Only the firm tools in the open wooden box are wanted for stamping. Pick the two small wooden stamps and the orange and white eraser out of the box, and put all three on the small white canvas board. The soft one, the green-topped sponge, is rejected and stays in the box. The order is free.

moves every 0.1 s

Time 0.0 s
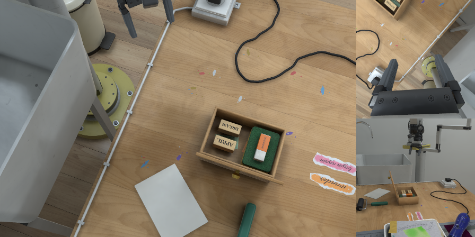C569 R489654355520590461410501456068

R500500500500500500488
R505503497500502500500
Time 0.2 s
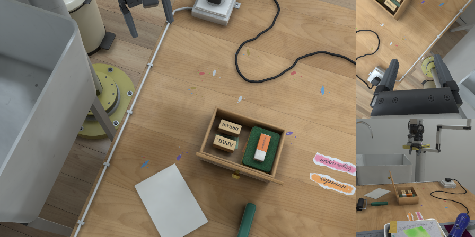C569 R489654355520590461410501456057

R512507493499505500500
R522514487498510499500
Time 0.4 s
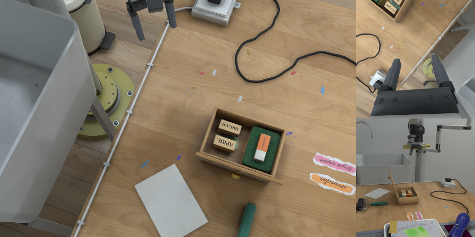C569 R492656353518590460408501460056

R533521481497515499500
R539527477496518499500
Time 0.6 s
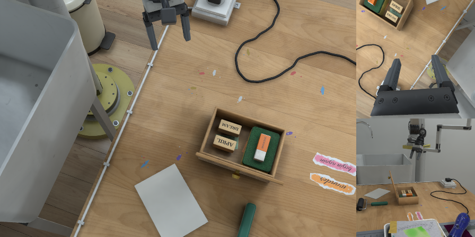C569 R500661349514589456404500472056

R541529475496519499500
R540531475496519499500
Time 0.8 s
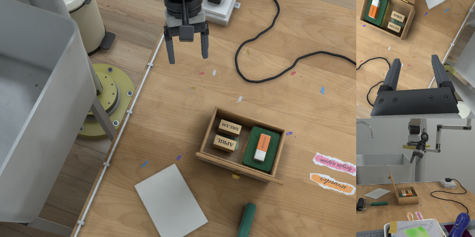C569 R508667343508587452401501485056

R539532475496520500500
R538533475496519500500
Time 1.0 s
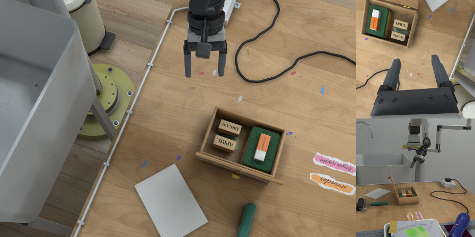C569 R516674338500586449400500500056

R537533475496519500500
R534534475496519500500
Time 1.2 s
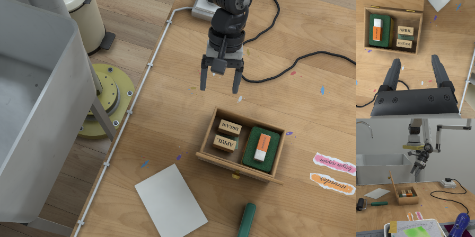C569 R524681333492584447401500514056

R531533477497518501500
R524529481497514501500
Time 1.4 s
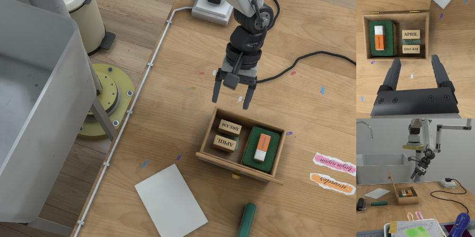C569 R530688328485583446404499526056

R516523487498510500500
R508515493499506499500
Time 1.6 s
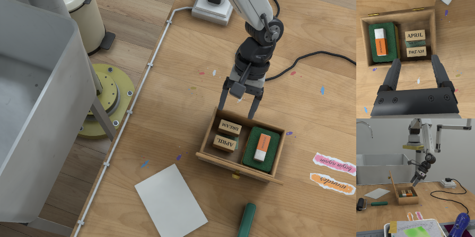C569 R532693326481582447405499533056

hold
R501501499499500500500
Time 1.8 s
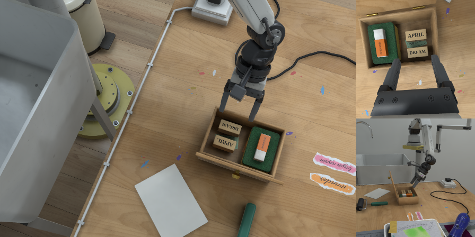C569 R533694326481582447406500534056

R501499500
hold
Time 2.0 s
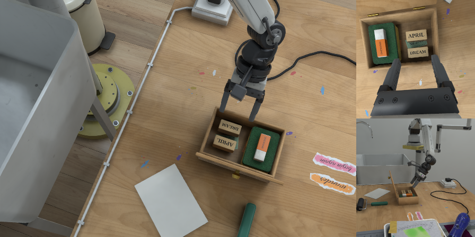C569 R533693326481582446406500533056

hold
hold
R497505495
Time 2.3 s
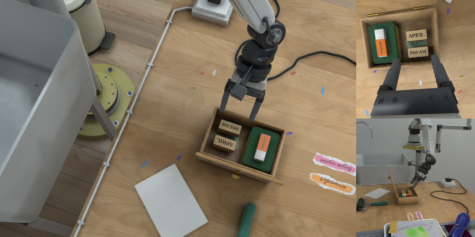C569 R533693326481582446406500533056

R495510490
R494515488
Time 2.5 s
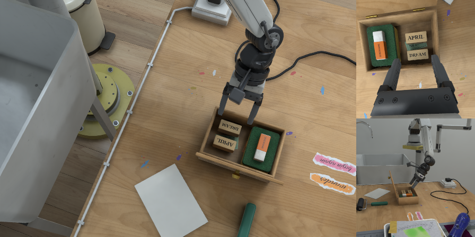C569 R532695324481582446406500533056

R495518489
R496518493
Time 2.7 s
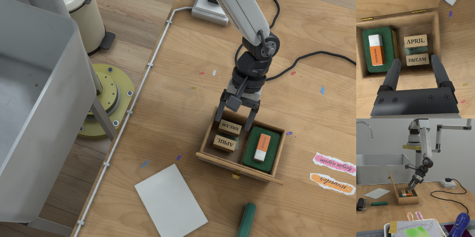C569 R531699321481582446406500533056

R498517497
R499514499
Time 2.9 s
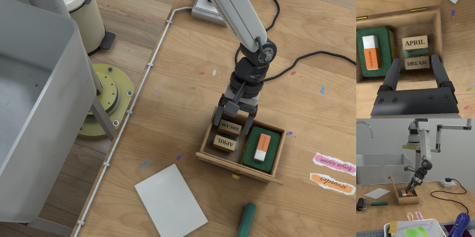C569 R530703321481582446406500533056

R500512499
R500508499
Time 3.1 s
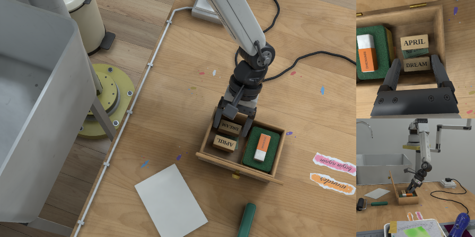C569 R530705320481582446406500533056

R500505499
hold
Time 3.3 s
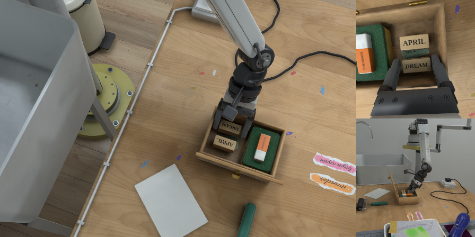C569 R530706320481582446406500533056

hold
R500500500500500500484
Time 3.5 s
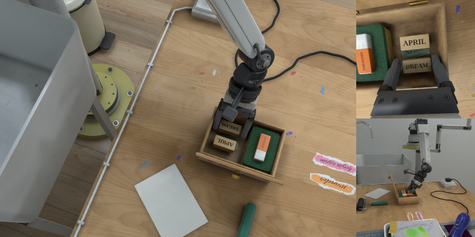C569 R530707320481582446406500533056

hold
hold
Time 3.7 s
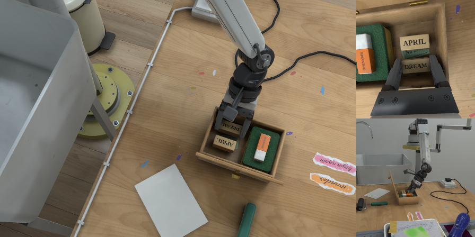C569 R530707320481582446406500533049

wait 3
R500493500
R500485500
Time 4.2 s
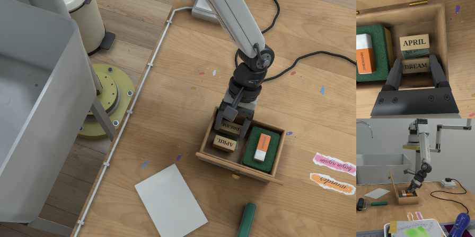C569 R530706320481582446406500533049

R500472500
R497463500
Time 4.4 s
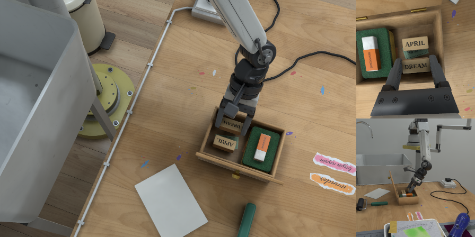C569 R530700320481582446406500533049

R485460496500498500500
R471465492500496500500
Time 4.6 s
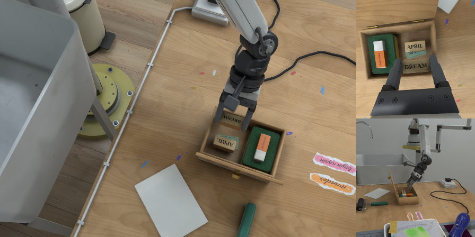C569 R528692320482582446405500532049

R460476489500495500500
R454486488500495500500
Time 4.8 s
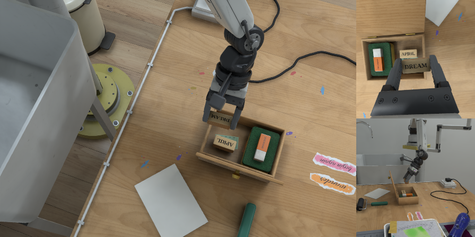C569 R520686317484582445404500529049

R453494484500495500500
R455500479500495501500
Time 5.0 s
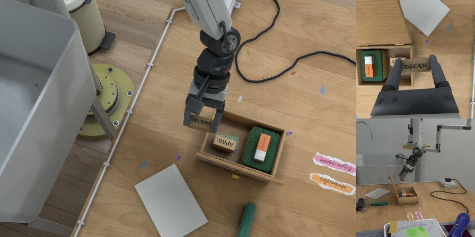C569 R510685314486582444403501525049

R460508472500495501500
R467514466500495500500
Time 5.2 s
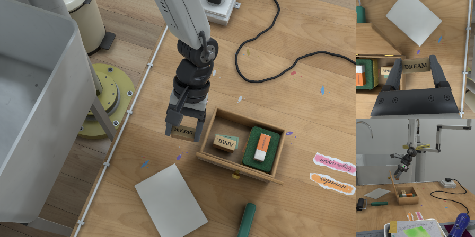C569 R501686309488582444402500521049

R476521462500495500500
R484525460500496500500
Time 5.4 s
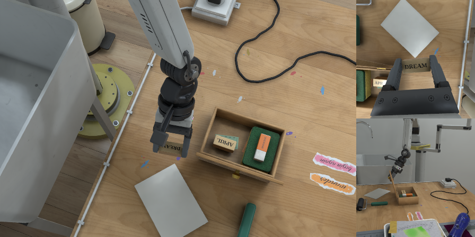C569 R496690301490582444402500518049

R489527464500496500500
R493525471500496500500
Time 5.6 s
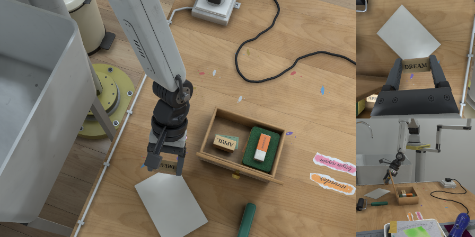C569 R493696293491582444401500515049

R496520482500497500500
R498514491
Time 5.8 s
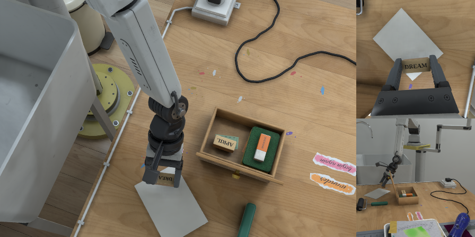C569 R492700288492582444401500513049

R499507496
hold
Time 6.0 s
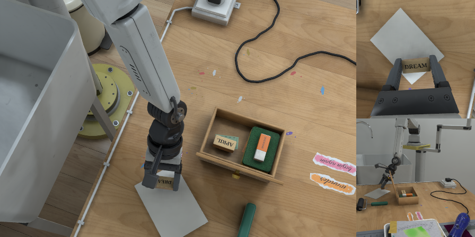C569 R492702287493582444401500513049

hold
hold
R500505501
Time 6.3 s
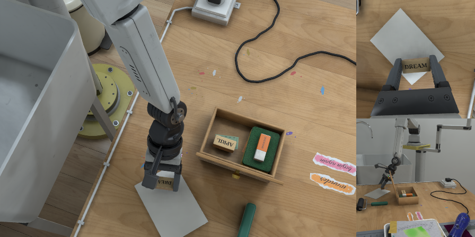C569 R492702287493582444401500513049

R500509501
R500510501
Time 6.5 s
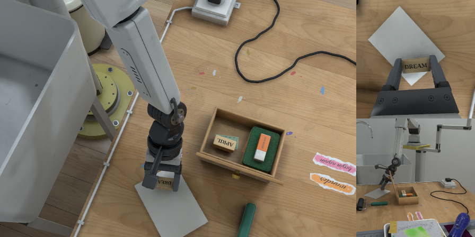C569 R492704288493582444401500513049

R500509500
R500507500500499500500
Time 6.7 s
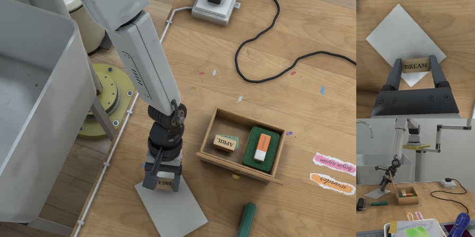C569 R492706288493582444401500513049

R500505500
hold
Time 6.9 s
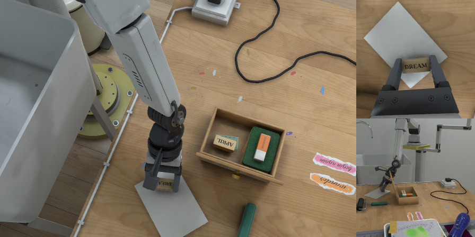C569 R492707288493582444401500512049

R500501500500500500510
R500501500500500500509
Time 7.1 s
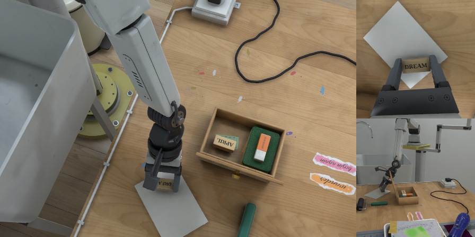C569 R492707288493582444401500512055

hold
hold
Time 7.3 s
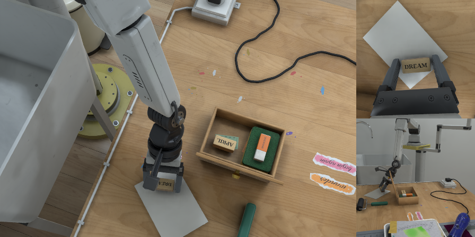C569 R492708288493582444401500512058

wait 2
R501492503
R502482508
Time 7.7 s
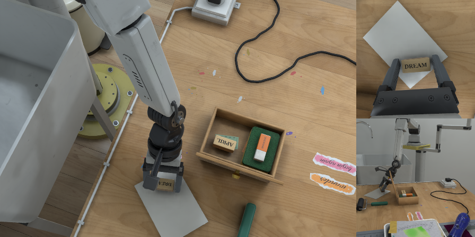C569 R492707288493582444401500512058

R506470517498502500500
R509464526497504500500
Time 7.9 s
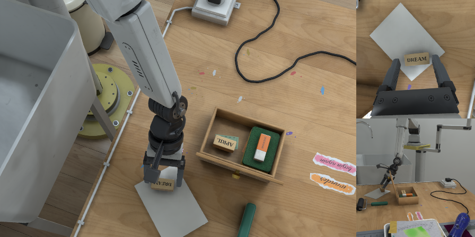C569 R493701291493582443401500513058

R514463533497505500500
R518465536497505501478
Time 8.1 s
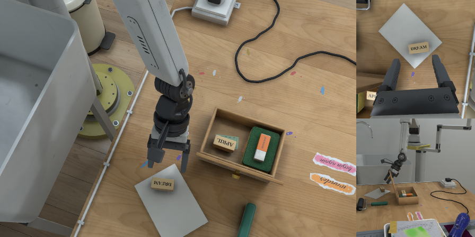C569 R496693298491580441401500516058

R525470535497505501500
R533475532497505501500
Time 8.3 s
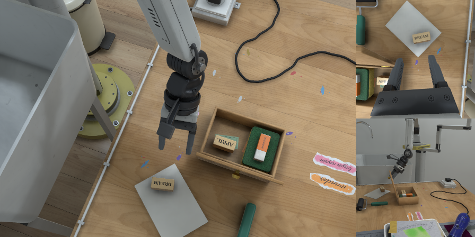C569 R501686306488579440402500520037

R542484524497505501500
R549492516497505501500
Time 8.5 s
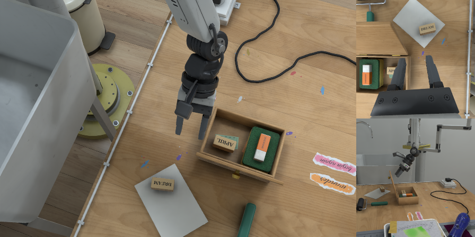C569 R509682311485577438403500523036

R552500507497505501500
R552505501497505501500
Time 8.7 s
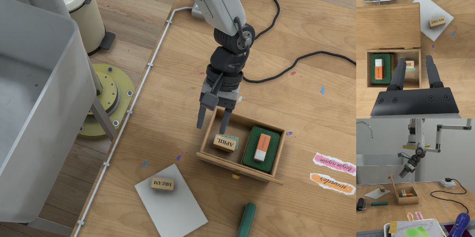C569 R520682313482576437404500527036

R548508498498505501500
R544509497498504500500
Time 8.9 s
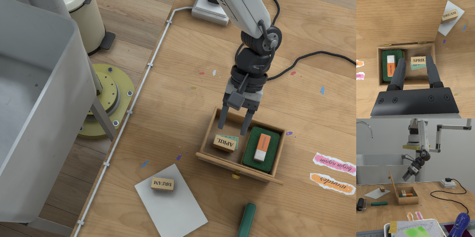C569 R530683313479575437405499531036

R540510496498503500500
R535510496498503500500
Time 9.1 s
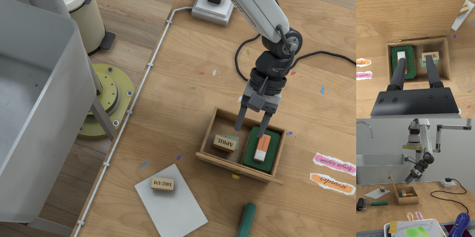C569 R539685312477574436406500533036

R528510496498503500500
R519510496498502500500
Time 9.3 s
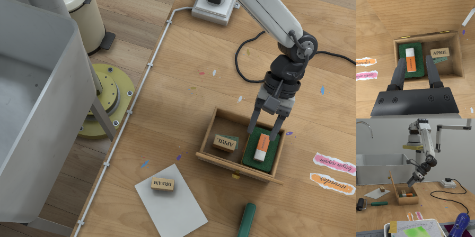C569 R545688311476573436406500535036

R511509496
hold
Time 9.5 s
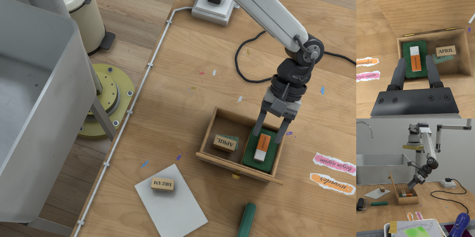C569 R548690311475572435407500536036

hold
R500500500
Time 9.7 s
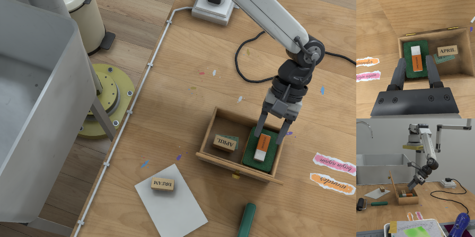C569 R548690310475572435407500536036

hold
hold
R499504498
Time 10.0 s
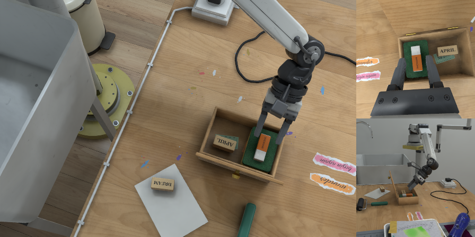C569 R548690311475572435407500536036

R498510494500499500500
R498516493
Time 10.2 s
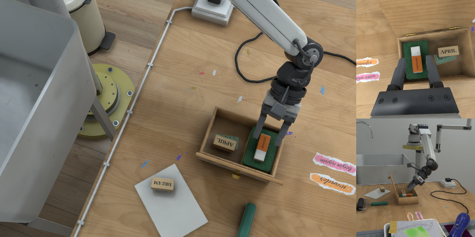C569 R547692309476572435406500535036

R498518494500498500500
R499516496
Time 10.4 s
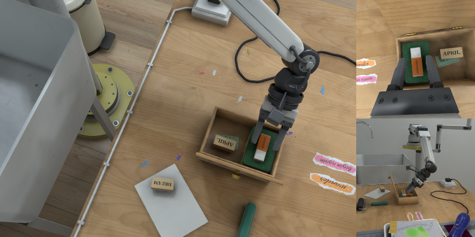C569 R547696308476572435406500534036

R499513498
R500510499
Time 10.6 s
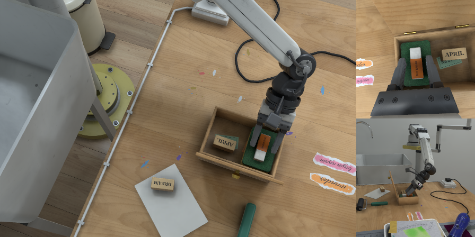C569 R547699308477572435406500534036

R500506499
R500504500
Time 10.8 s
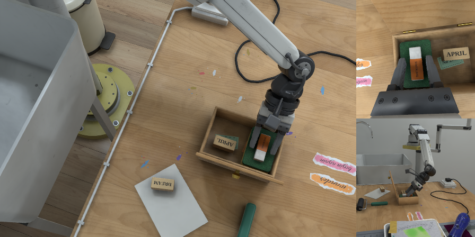C569 R547700308477572435406500534036

R500501500
hold
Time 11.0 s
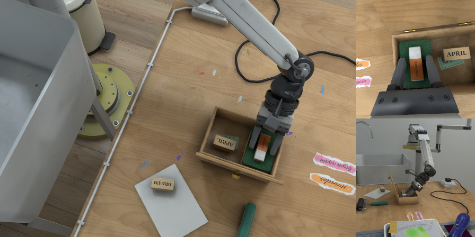C569 R547700308477572435406500534036

R500500500500500500477
hold
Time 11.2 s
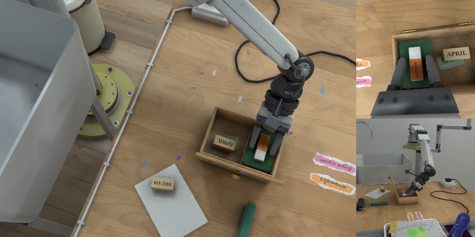C569 R547700308477572435406500534035

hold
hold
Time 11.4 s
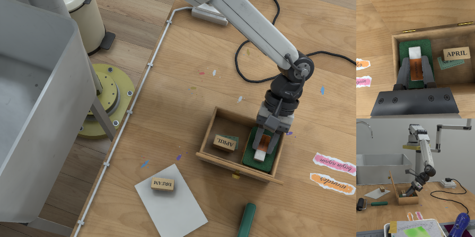C569 R547700308477572435406500534021

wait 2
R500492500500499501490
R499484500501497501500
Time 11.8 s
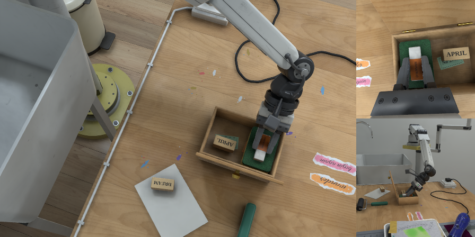C569 R547700308477572435406500533021

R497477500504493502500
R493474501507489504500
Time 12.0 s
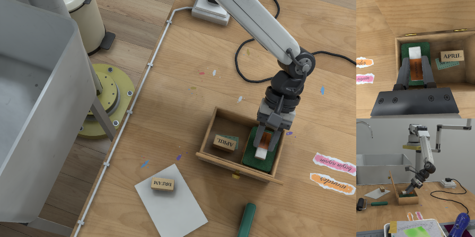C569 R546695308479573435404498529022

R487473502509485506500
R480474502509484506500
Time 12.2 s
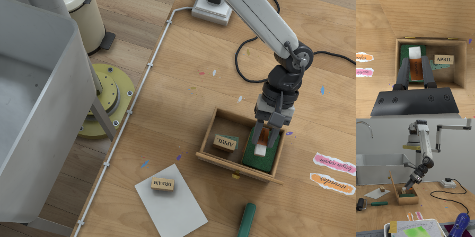C569 R544689308482576438402492518022

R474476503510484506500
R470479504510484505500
